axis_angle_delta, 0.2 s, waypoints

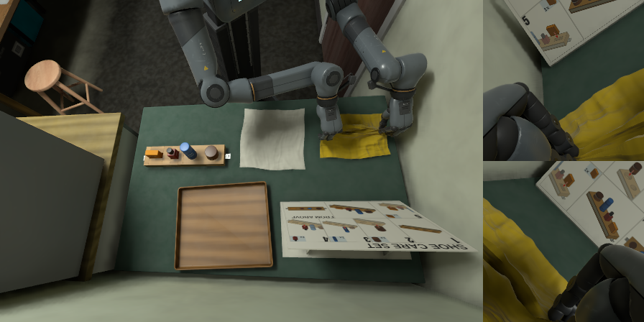R 528 10 51, 0 0 -100, 93 -37 0, 0, tips 16 31 123, 23 47 124, 6 48 125, -13 47 121. L 631 174 52, 0 0 -100, -92 39 0, 0, tips 16 -36 124, 24 -49 124, 6 -49 124, -13 -48 121. Base. Camera 704 -377 827, -33 8 -94, 54 84 -12

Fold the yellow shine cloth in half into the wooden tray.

right position: -0.1 0.0 1.1; rotation: 0.07 -0.28 0.96 0.7; thumb: 0.2 1.7 -0.6; index: -0.1 -1.0 -0.4; middle: 0.0 -0.5 -0.3; ring: -0.1 0.0 0.0
left position: 0.0 0.0 1.1; rotation: -0.47 -0.88 -0.02 0.7; thumb: 0.3 -2.0 -0.7; index: -0.1 1.1 -0.4; middle: 0.0 0.4 -0.2; ring: -0.1 0.0 0.0
base: 0.0 0.0 0.0
